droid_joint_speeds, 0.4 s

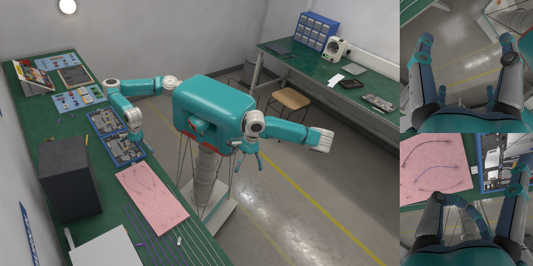R joints 77 61 -63 120 -87 93 61, 391 -210 151, 1 0 -100, -97 -25 -1, 4, tips 0 -9 111, 92 0 112, 0 8 111, -95 0 110. L joints 115 102 -75 130 -51 103 -33, 269 340 340, 0 0 -100, 0 -100 0, 126, tips 0 73 123, 73 0 123, 0 -73 123, -73 0 123. Torso joints 407. Base. Camera 1042 596 1181, -62 -40 -67, -59 80 7

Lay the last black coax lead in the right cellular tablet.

[0.18, -0.75, -0.17, -0.86, -0.20, -0.01, -0.09, 0.97, 0.000, 0.000, 0.000, 0.000, 0.000, 0.000, 0.000, 0.000, 0.000, 0.000, 0.000, 0.000, 0.00, -0.02, 0.00, 0.00, 0.00, 0.00, 0.02, 0.00, 0.000, 0.000, 0.000, 0.000, 0.000, 0.000, 0.000, 0.000, 0.000, 0.000, 0.000, 0.000, 0.000, -0.007, 0.001, -0.014]
